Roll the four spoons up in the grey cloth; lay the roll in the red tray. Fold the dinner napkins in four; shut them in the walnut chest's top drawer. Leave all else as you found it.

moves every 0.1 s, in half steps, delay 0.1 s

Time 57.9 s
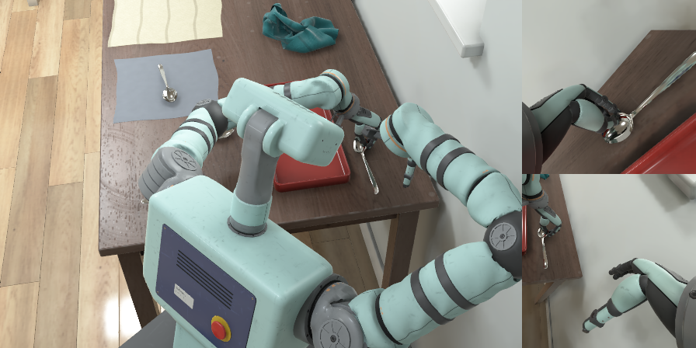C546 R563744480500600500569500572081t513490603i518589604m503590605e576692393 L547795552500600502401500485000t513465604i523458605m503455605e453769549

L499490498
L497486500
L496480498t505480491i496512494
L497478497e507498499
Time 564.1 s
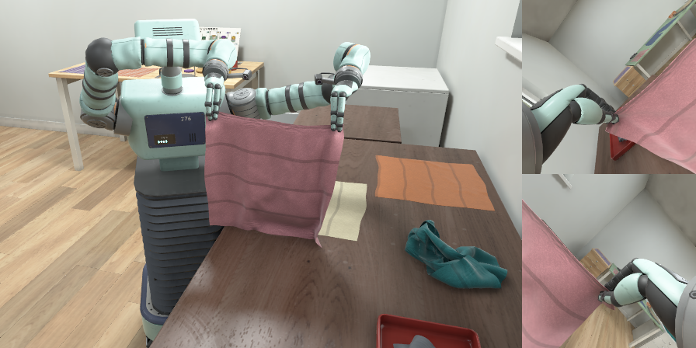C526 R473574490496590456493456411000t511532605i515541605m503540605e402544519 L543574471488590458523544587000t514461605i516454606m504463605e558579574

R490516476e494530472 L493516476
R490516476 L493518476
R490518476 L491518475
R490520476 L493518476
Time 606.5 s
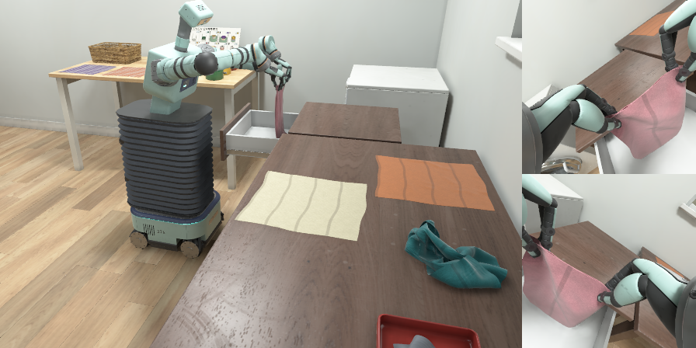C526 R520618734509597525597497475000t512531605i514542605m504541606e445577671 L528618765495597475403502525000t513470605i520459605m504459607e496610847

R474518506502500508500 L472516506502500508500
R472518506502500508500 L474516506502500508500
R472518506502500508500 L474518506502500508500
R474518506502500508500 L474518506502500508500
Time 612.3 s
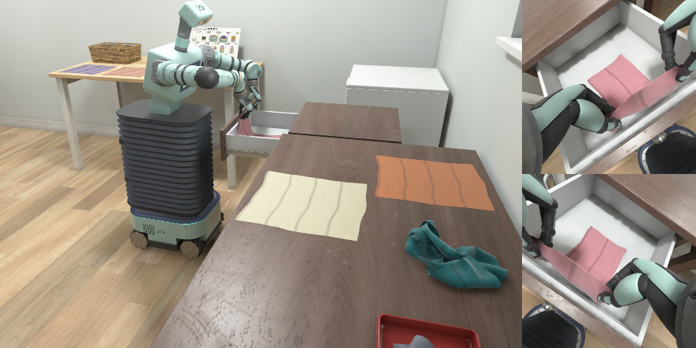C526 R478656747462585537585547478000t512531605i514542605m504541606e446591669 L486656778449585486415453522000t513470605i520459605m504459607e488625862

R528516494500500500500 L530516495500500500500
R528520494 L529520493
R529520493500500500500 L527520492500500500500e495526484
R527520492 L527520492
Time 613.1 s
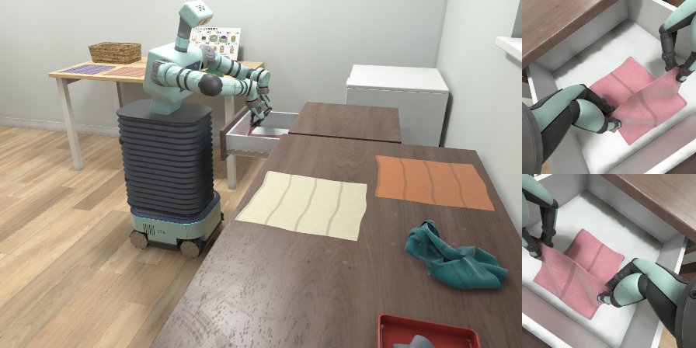C526 R492666744461584537585549479000t512531605i514542605m504541606e449598671 L500666775448584487415451521000t513470605i520459605m504459607e486632858

R529520493 L527520492499500502500
R527520492 L527520492
R524520493 L526520494
R523518494500500500500 L524520493
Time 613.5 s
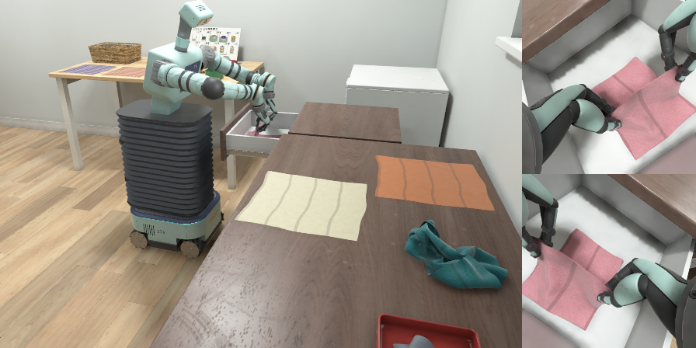C526 R498671742460584537584550479000t512531605i514542605m504541606e450602674 L506671773446583487416450522000t513470605i520459605m504459607e486634855

R526518494 L523518494
R526518494 L523518494500500500500
R523518494 L524518493
R523518494500502500500 L526518494e497514476
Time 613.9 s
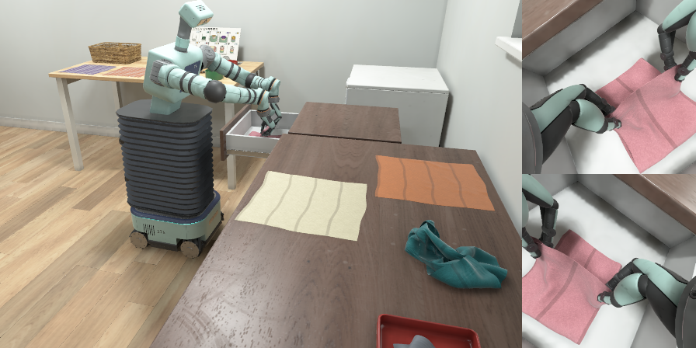C526 R504676741459584537584550479000t512531605i514542605m504541606e452606677 L512676772446583487417449522000t513470605i520459605m504459607e486637851

R523518494 L523518494e497514476
R523518494500500500500 L523518494500498500500e499510477
R524518493 L523518494
R524518493 L523518494500500500500
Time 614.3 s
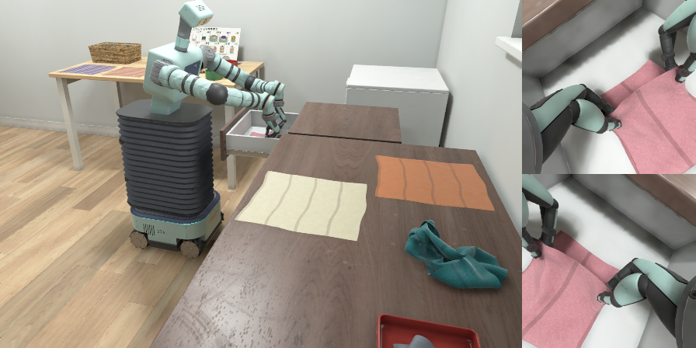C526 R510681739459583537583551479000t512531605i514542605m504541606e454610680 L518681770446583487417449521000t513470605i520459605m504459607e485639847

R522518493500500500500 L522516493
R519516494 L521514495
R516512495 L516512495
R511508497 L511506497
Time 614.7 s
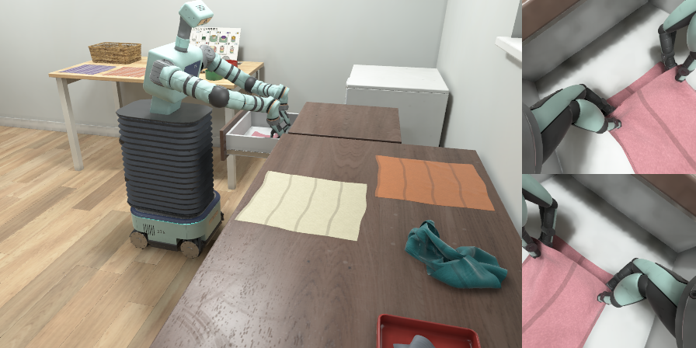C526 R515685738458583537583552479000t512531605i514542605m504541606e455614684 L523685769445583487417449521000t513470605i520459605m504459607e485640843

R505502498 L508502498
R502498501 L503500499
hold
hold
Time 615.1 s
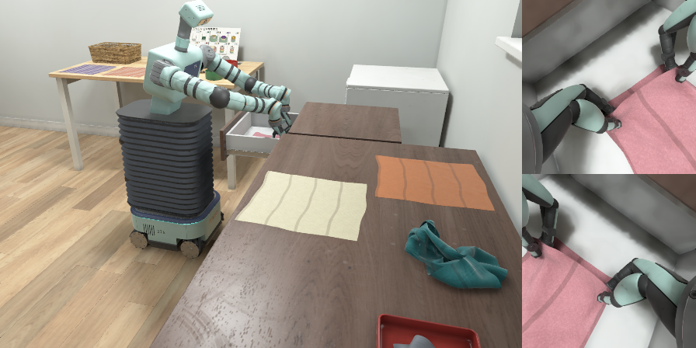C526 R517686738458583537583551479000t512531605i514542605m504541606e456615686 L525686769446583487417449521000t513470605i520459605m504459607e486640841

L497496501502500501500
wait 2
Rt502517494
Rt502511496i503495498m499499498 Lt501488496i498504498m500502498
Rt501499498i503505500m499508499 Lt500500498i499493500m499490499
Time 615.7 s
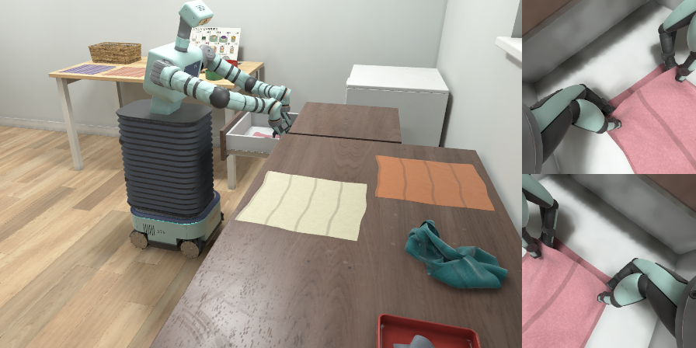C526 R517686738458583537583551479000t512531605i514542605m504541606e456615686 L525686769445583487417448521000t513470605i520459605m504459607e486640841

Rt500490499i502516501m499513500 Lt500509499i500483501m500486500
Rt500488500i501516500m500516500 Lt500511500i499483500m500484499
hold
Rt500495500 Li499496499
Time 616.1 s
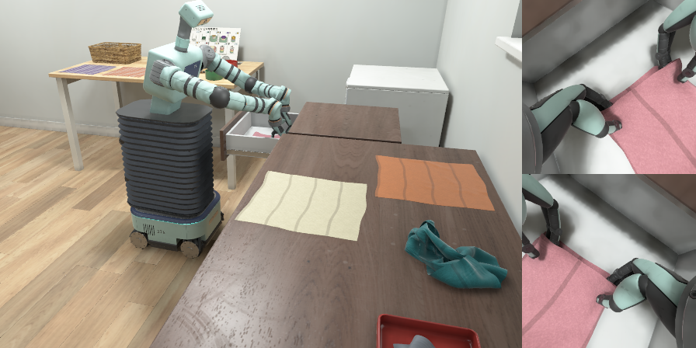C526 R517686738458583537583551479017t513524604i517554606m503553605e456615686 L525686769445583487417448521017t513476604i519445606m504447606e486640841

Rt500499500i500501500
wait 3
Rm500502501
hold
Rm500503501 Lm499498501
hold
hold
R498498499
R500498500501500498500 L500498500499500497500
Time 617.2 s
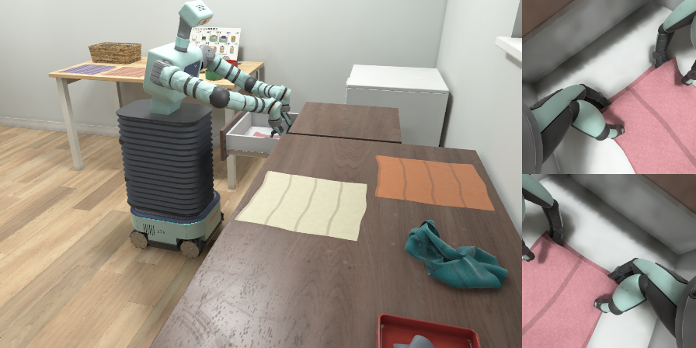C526 R517686738459583537583551479026t513520605i517559605m504558605e456615686 L525686769445583487417448521026t513481605i518442605m503442605e486640841

R503498499500500496500 L503498499498500495500
R505498498498500492500m500503501 L506496497498500492500m500497501
R508496498498500487500 L510494498498500487500m501497501
R509496496497500485500m500504501 L511494497497500485500
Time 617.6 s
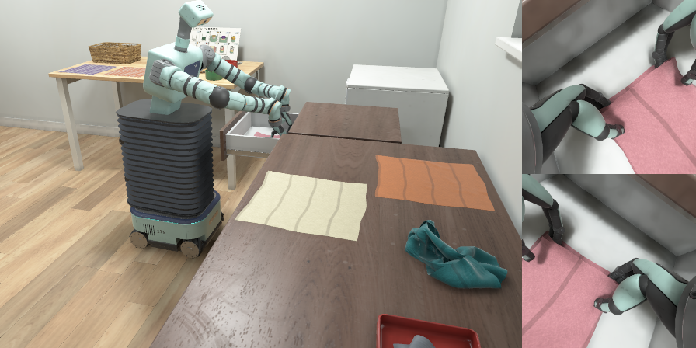C526 R518686737461585536585548478026t513520605i517559605m504558605e456615686 L526686768449585487415452522026t513481605i518442605m503442605e485640841

R511494497495500484500 L511496497495500484500
R511494497495500484500 L511496497495500484500m500501499
R509494496496500482500m500500499 L508494498495500484500
R505490498498500483500m500498499 L506488497495500484500
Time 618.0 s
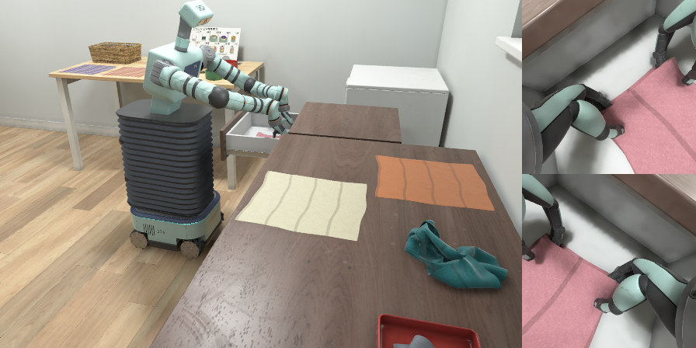C526 R521686736472590534590537477027t513520605i517559605m504561606e455615684 L529686768459590484410463523027t513481605i518442605m504440606e484641843

R504484500497500485500m500497499 L505484498495500484500m500501500
R500476500497500485500m500498500e500484491 L500476500497500485500
R495466502496500486500e498480487 L495466502497500485500
R490458502496500486500e494482486 L490458502496500486500
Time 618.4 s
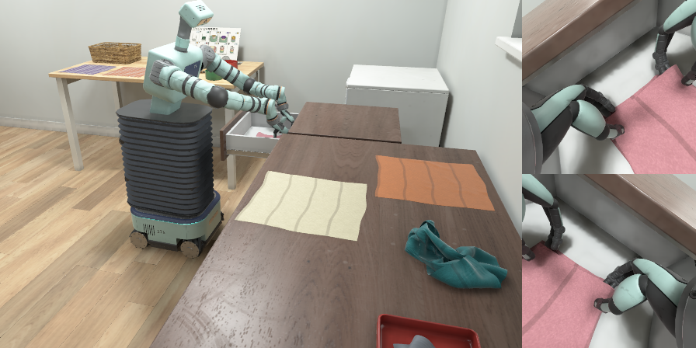C526 R523683736483593531594525476026t513520605i517559605m504559605e454613682 L531683767470593481406475524027t513481605i518442605m504441605e484642845

R487452502498500487500e493480483 L487454502498500487500
R482448504498500487500e493476483 L484448505498500487500
R479444505496500486500 L479442505495500488500
R479438505496500486500 L479438505496500486500
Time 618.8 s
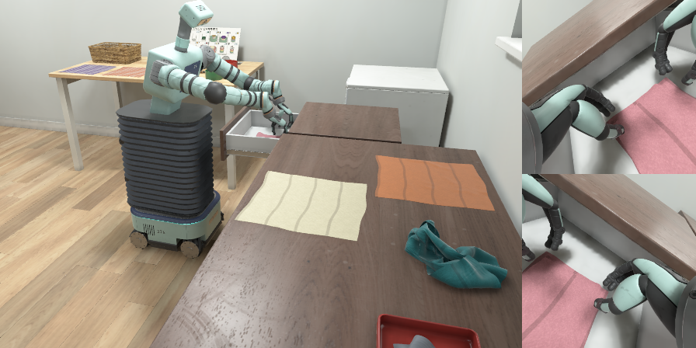C526 R521674736493596529596515476026t513520605i517559605m504559605e452607677 L529674768480596479404485524027t513481605i518442605m504441605e483641850

R479438505497500489500 L478438504498500487500
R479442505497500489500 L479440505497500489500
R481446506497500489500 L482446504497500489500
R485460503499500493500 L485458503498500492500
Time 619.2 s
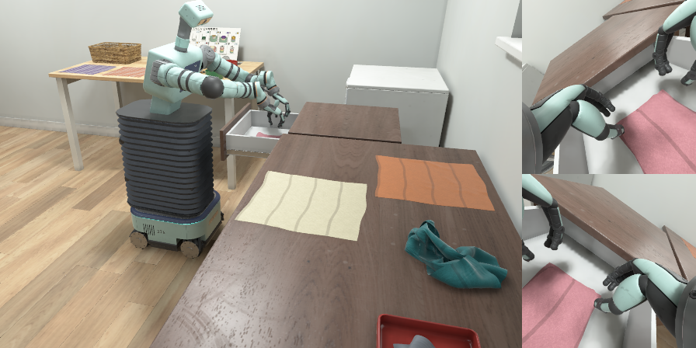C526 R517661737502597526597504475026t513520605i517559605m504559605e450601673 L525661769490596476403496525027t513481605i518442605m504441605e484638854

R489474503500500496500 L489474503500500496500
R495486502 L495486502
R497494501
R497496501
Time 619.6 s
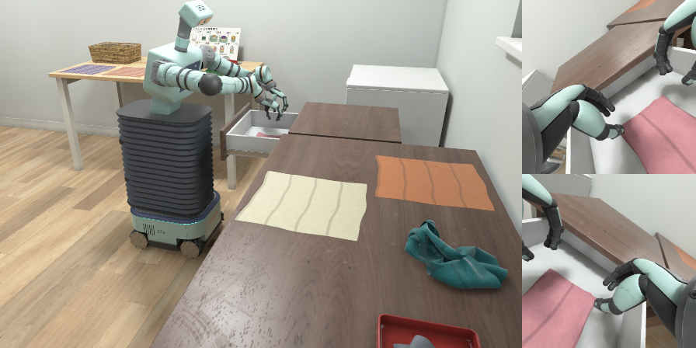C526 R515655738507597525597500475026t513520605i517559605m504559605e449598671 L523655769494597475403500524027t513481605i518442605m504441605e485636855

hold
Rt500497500i500503500m500503500 Lt500502499i500497500m500497500
R496492495497500496500t500492500i500508500m500508500 L497492501500500496500t500508499i500492500m500492500
R494486490495500493500t500486500i500513500m500513500 L497486505500500491500t500513500i500487500m500487500
R491478484491500486500t500487500i500512500m500512500 L497478510501500485500t500514500i500486500m500486500
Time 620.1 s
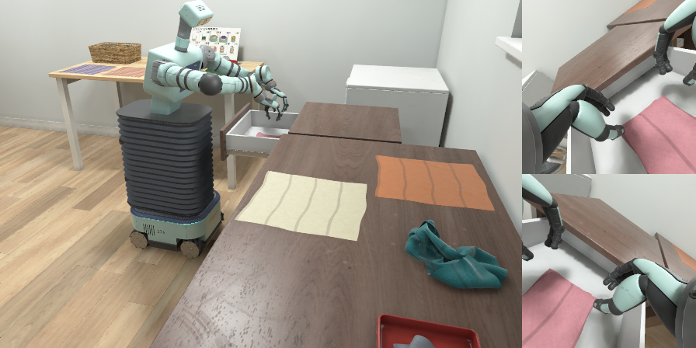C526 R515654738507597524597499475032t513518605i517561606m504562605e448597671 L523654769495597475403501524031t513483604i518439605m504439605e485636855

R490472476488502480500 L498472512502498479500t500510500
R486466470485502476500t500496500 L499464515502498471500
R485462465482502474500 L499460520502498467500
R485462460481504472500e477488479 L500462521503498465500
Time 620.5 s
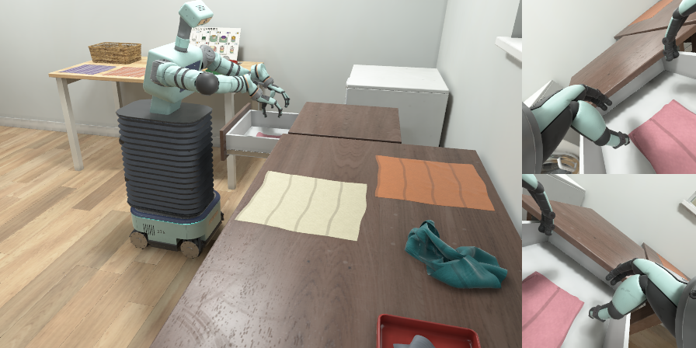C526 R514649732521596516595483475055t513505605i517573606m504573605e445596667 L524649772511597476404516524058t513496604i518425605m504425605e484635858

R484466458481504472500 L503466520502498467500
R483472455481506472500 L504472518502496467500
R484476453481508472500 L505476516502496467500
R485478451481508472500 L507478517502496467500
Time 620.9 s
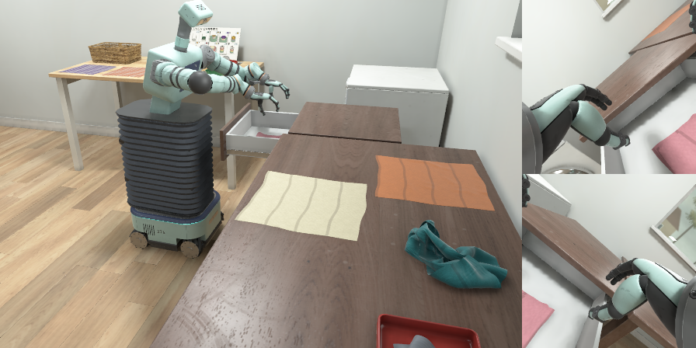C526 R511642722542591501588460476056t513505605i517573606m504573605e439594662 L525642776536591478411540522059t513497604i518425605m504425605e482635862

R484482453483508473500 L508482518502496467500
R484484458485508476500e479508484 L508484515503498470500
R488486464486506479500e483506489 L505486512502498476500
R492490473490504485500e488506493 L502490508500498482500
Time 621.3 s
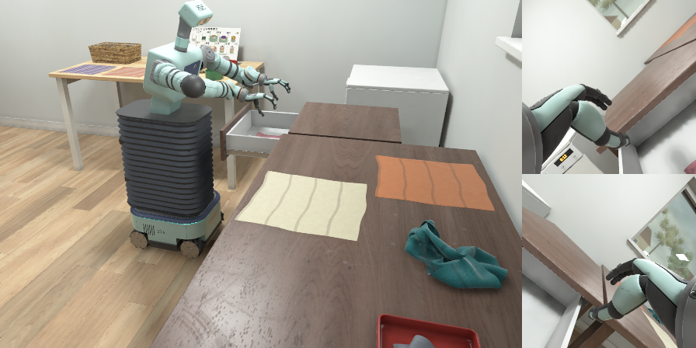C526 R508637711559580487577440478056t513505605i517573606m504573605e433596657 L528637780557580481423560521059t513497604i518425605m504425605e480636866

R495494484493504492500 L502492505501498489500
R495496493497502496500 L500494504500500496500
hold
hold
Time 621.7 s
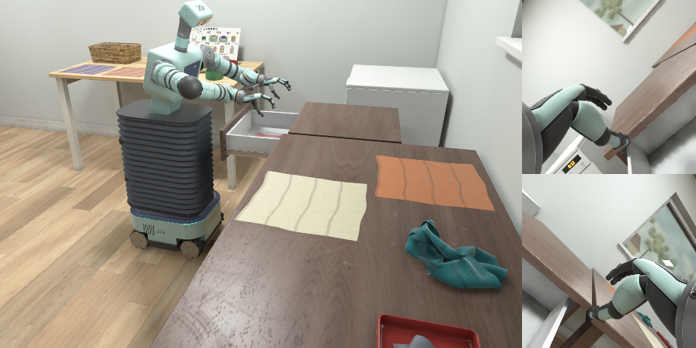C526 R508636707564575482572433479056t513505605i517573606m504573605e430597656 L529636781564574482429567521059t513497604i518425605m504425605e479636867

hold
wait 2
B500497500
B500492500
B501486500
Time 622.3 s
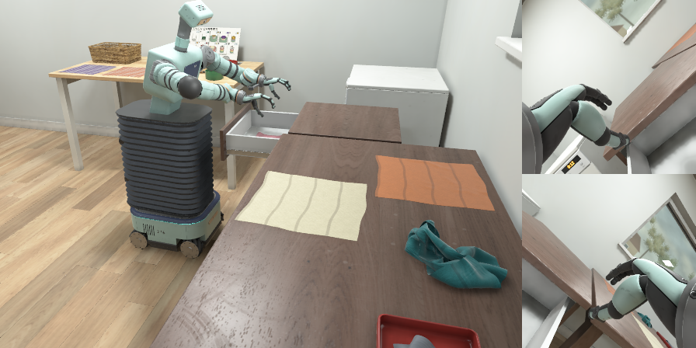C526 R507636707564575481572433479056t513505605i517573606m504573605e430597655 L529636781564574481428567521059t513497604i518425605m504425605e479636867

B502481500
B502476501
B502470501
B502465501
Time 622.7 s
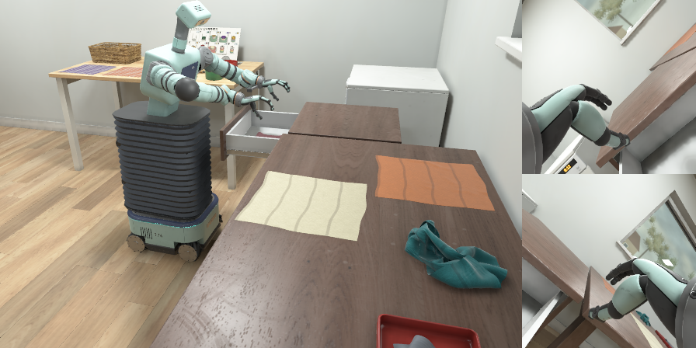C526 R506636697564575482572433479056t513505605i517573606m504573605e429597647 L527636772564574481428567521059t513497604i518425605m504425605e477636859

B502460500
B502455500
B503451501
B504447501
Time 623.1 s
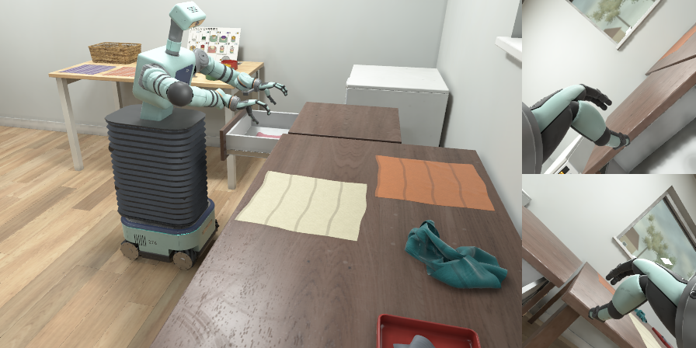C526 R501636680564575482572433479056t513505605i517573606m504573605e425597630 L523636754564574481428567520059t513497604i518425605m504425605e473636842

B504443501
B503440501
L496496498 B503437501
B504435501
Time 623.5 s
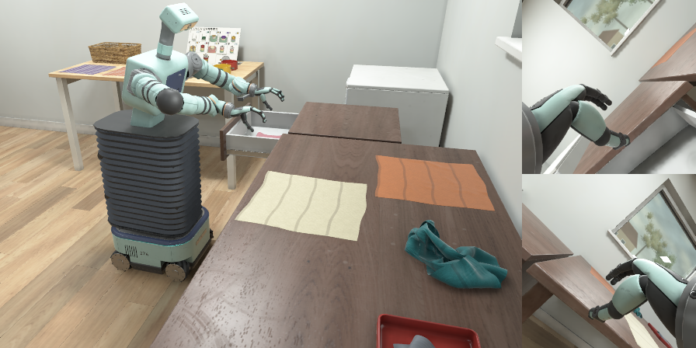C526 R496636655564575482572433480056t513505605i517573606m504573605e420597606 L517636729564574482428567520059t513497604i518425605m504425605e467636818

B505432501
B504430501
B504429501
B504428501
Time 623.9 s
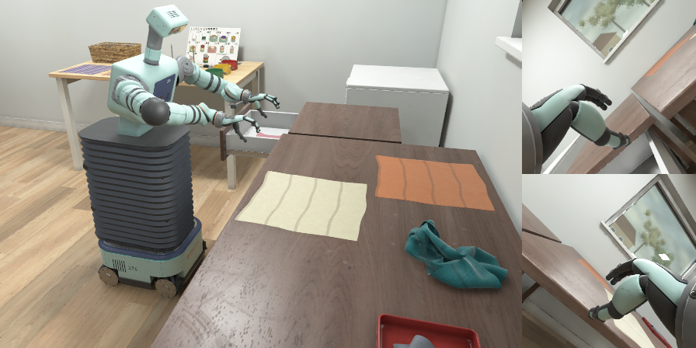C526 R490636625564575482572434480056t513505605i517573606m504573605e414597577 L511636700564575482428567520059t513497604i518425605m504425605e461636789

B505428501
B505428501
B504427501
B504429501
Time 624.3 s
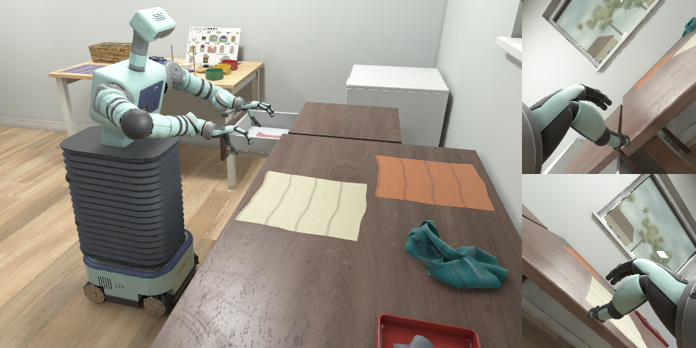C526 R484636594564575482572433480056t513505605i517573606m504573605e408597546 L504636669564574482428567520059t513497604i518425605m504425605e454636758

B504430501
R499496502 B504432501
B504434501
B504436500
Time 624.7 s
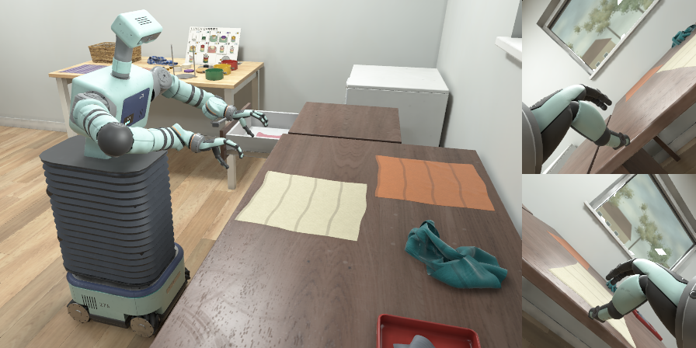C526 R477636564564575483572433480056t513505605i517573606m504573605e402597515 L498636639564574482428567520059t513497604i518425605m504425605e447636728

B504439500
B504443501
B503446501
B503450501
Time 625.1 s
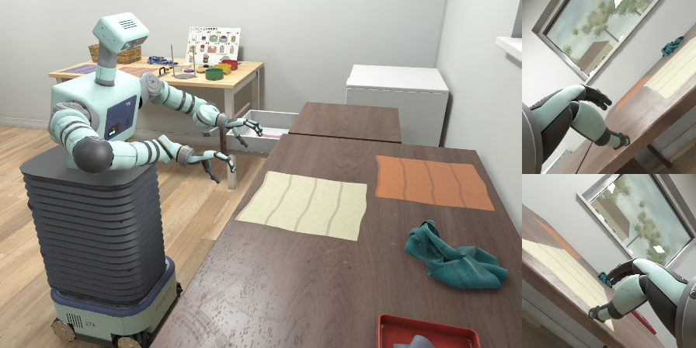C526 R472636538564575483572433480056t513505605i517573606m504573605e397597489 L492636613564574483428567520059t513497604i518425605m504425605e441636701

B503455501
B503460501
B502464500
B502468500
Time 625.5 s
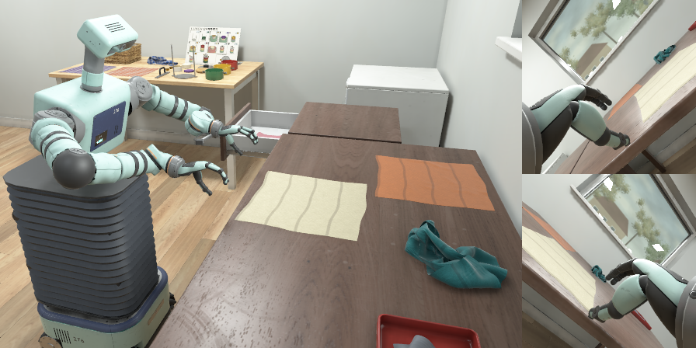C526 R469636519564575483572433481056t513505605i517573606m504573605e393597469 L488636594565574483428567519059t513497604i518425605m504425605e437636681

B501474501
B501480501
R499496506498500499500 B501485500
B501490500
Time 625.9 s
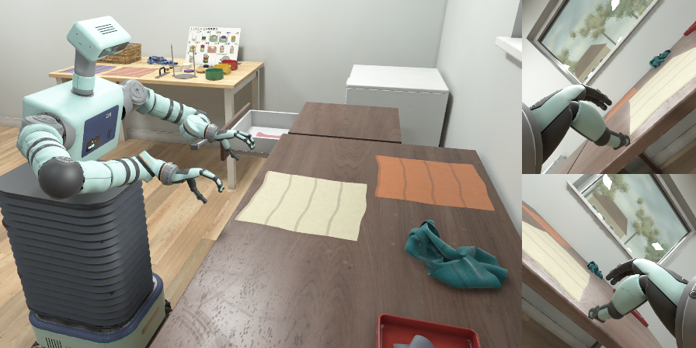C526 R466636509565574483572433481056t513505605i517573606m504573605e391597457 L486636584565574483428567519059t513497604i518425605m504425605e434636670

hold
hold
hold
hold
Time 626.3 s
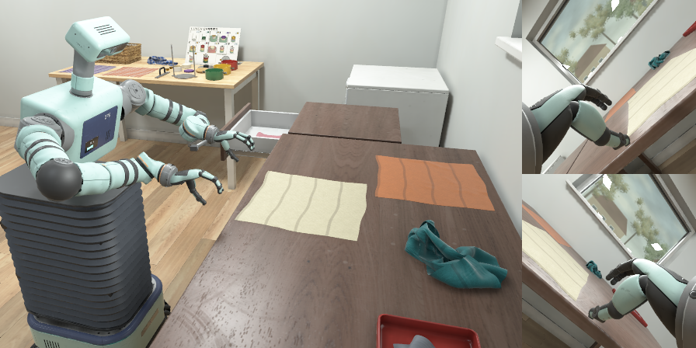C526 R466636508565574483572433481056t513505605i517573606m504573605e390597455 L486636582565574483428567519059t513497604i518425605m504425605e434636667

hold
hold
R501502503i500501500m500501500 L502502501t500503500i500497500m500497500
R503508506 L505510503
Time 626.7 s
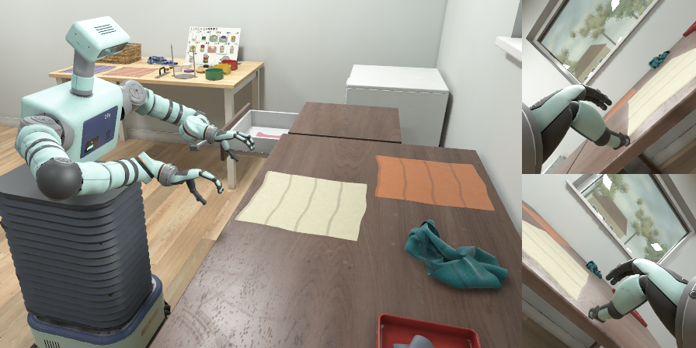C526 R466636508565574483572433481056t513505605i517573606m504573605e390597455 L486636582565574483428567519059t513497604i518425605m504425605e434636667

R507516508499500497500 L509518505499500497500t500503500i500497500m500497500
R511524508 L511524506
R513526509499498497500 L514528508500498496500
R514528512500498496500 L515528506
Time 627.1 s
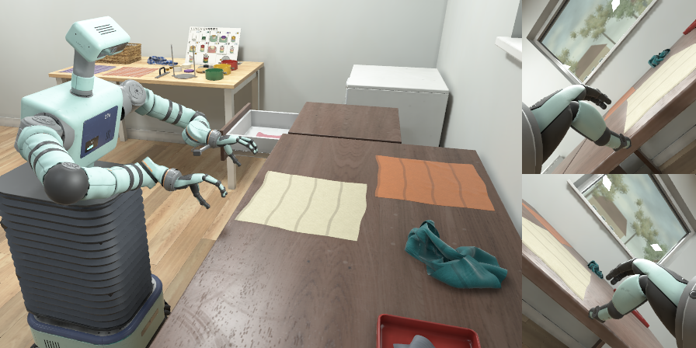C526 R469641509566573483571432481057t513505605i517574606m504574605e392601456 L489641583566573483429568519066t513500604i518422605m503421605e433637669

R514528512 L515530506499498497500
R512526511499500497500e518518517 L515528506497498496500e496502503
R512526511499498497500e517514516 L513526505
R514522508499498497500e515516515 L514524503499500497500
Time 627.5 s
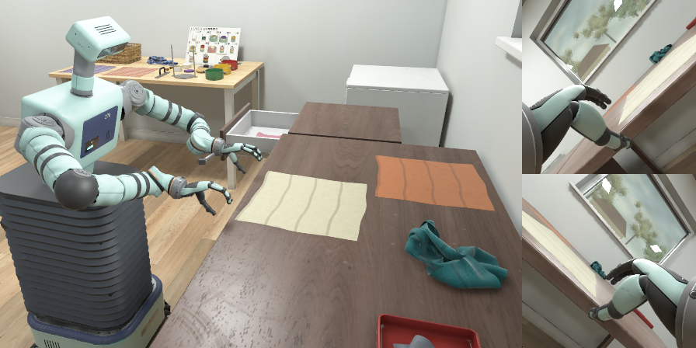C526 R472648512568572483569430482057t513505605i517574606m504574605e396606459 L493648585568572483431570517066t513500604i518421605m503421605e431638669

R515520501e511514513 L515520501
R516514500e510508510 L517516498
R515510497e509504509 L518512496
R516512495e509504509 L518510496
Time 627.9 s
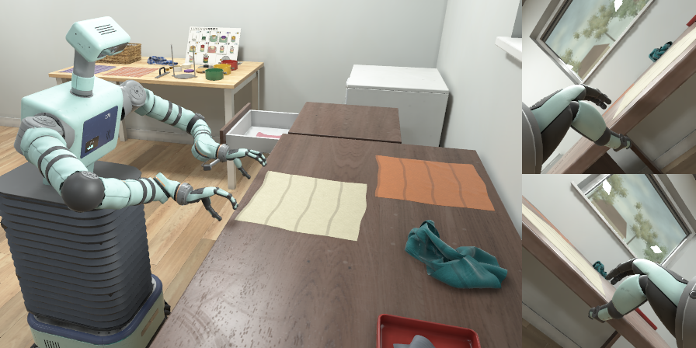C526 R476653512568571483569430483057t513505605i517574606m504574605e398609462 L497653585568571483431570517066t513500604i518421605m503421605e431639669

R516510495 L516510495
R516512495 L516512495
R515510497 L515510497
R513508498 L511508497
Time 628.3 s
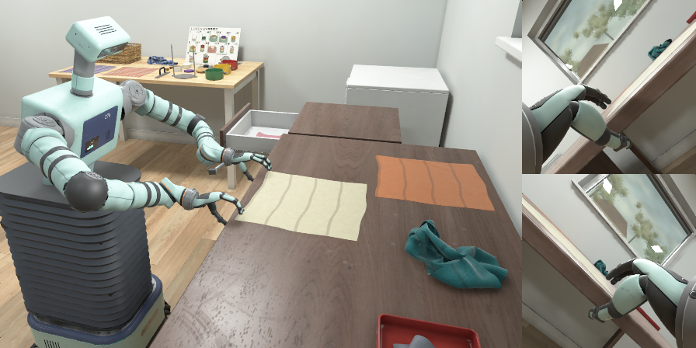C526 R480656511568571483569430483057t513505605i517574606m504574605e400610463 L501656583568571483431570517066t513500604i518421605m503421605e432639667

R507508499 L505508498
R503508499 L503508499
R501506498 L503506499
R501504498 L503504499
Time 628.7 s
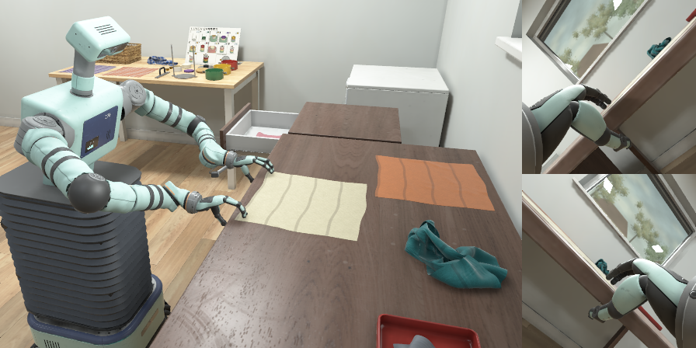C526 R482658511568571483569430483057t513505605i517574606m504574605e400611464 L503659583568571483431570517066t513500604i518421605m503421605e432640666

R500504500 L500502500
R500504500 L498502499
R500502500500500500500m500499500
Ri500498500 L500500500m500501500
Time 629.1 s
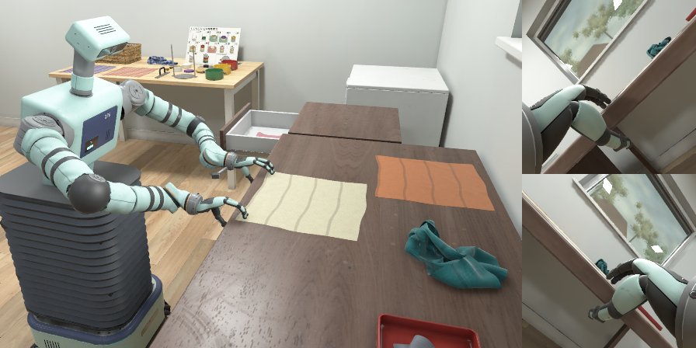C526 R483659510569571483569429483058t513505605i517576605m503576605e401612465 L503660583569571483431571517067t513500604i518420605m503420605e432641665

Rm500498500
Li500502501
Ri501497500 Lm500502500
R496500500m500497501 L497500501
R493500501 L493500501
R490500502i500496500 L487498502i500503500m500503500
R487500502e502498501 L484498505
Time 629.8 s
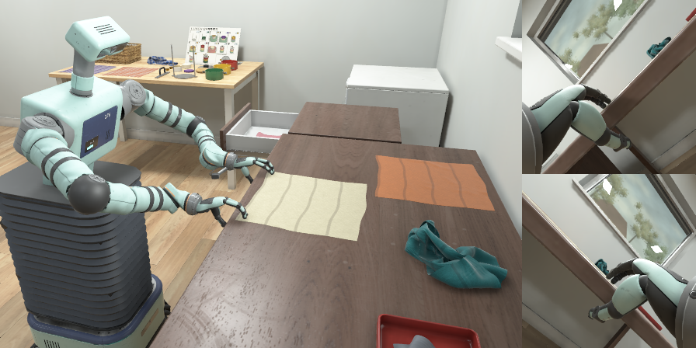C526 R482659511569570483568429483059t513505605i518576605m504576606e400612465 L503660583569571483431571517068t513500604i518420605m503420605e432641665

R485500503m500495500 L481498506i499504500
R485502503m499495499 L481498506
R485502503 L482500504m500503500e497500505
R485502503i500496501m499495499 L482500504i500504500e498500504
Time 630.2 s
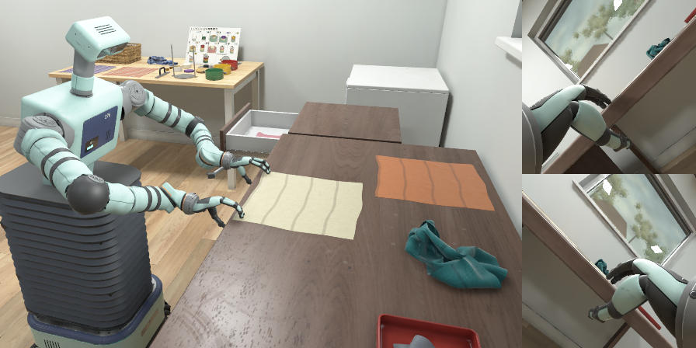C526 R480659511569570483568429483058t513505605i518575605m504576606e400612464 L499660584569571483431571517067t513500604i517421605m503421605e430642667

R485502503 L482500504e495502504
R485500503i500495501m500495500 L482500504m500503501e494504503
R485500503 L482500504i500504501m500504501e494504503
R485502503i500495500m500495500 L481500506e493504505
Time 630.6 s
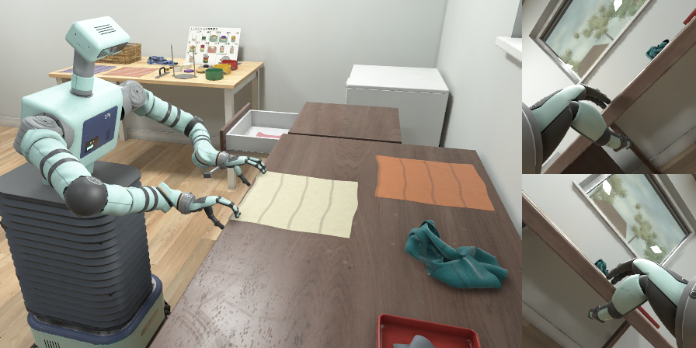C526 R477659512569570483568429483058t513505605i518575606m503575605e399613463 L495660585569571483432571517067t513500604i517421605m503421605e429642669

R485502503i500495500 L481500506e493504505
R486502504 L482500504e495502504
R489502503 L486500504
R492502502500500500500 L492500502500500500500
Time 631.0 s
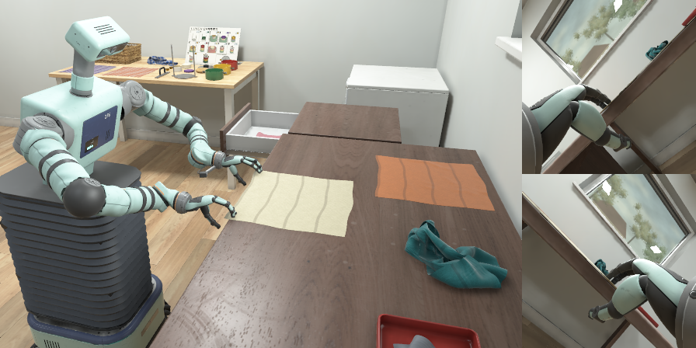C526 R474659513569570483568429483057t513505605i518574606m503574605e398614463 L492660586569571483432571517066t513500604i518421605m503421606e427643670

R496498500498500495500i501495500 L497496501499500493500
R501496498498500487500 L500494500497500485500m500504499
R503498499495500479500 L503496499495500479500
R503502499494500474500 L505502498493498476500i501500500m500499499
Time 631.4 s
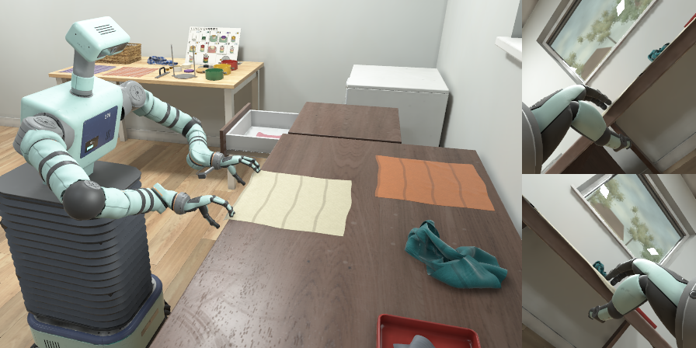C526 R474659512572567482565425484054t513505605i518572605m503572605e397616463 L491659586573566482436575516064t513500604i517424606m503424606e426644670

R504504500495500475500i499500500m500502500e505526516 L505504498493500476500i500497499m500497500
R504504500495500479500i499503500m500504500 L505504498495500479500
R503502499496500486500i499504500 L503502499498500487500
Li500499500m500499500
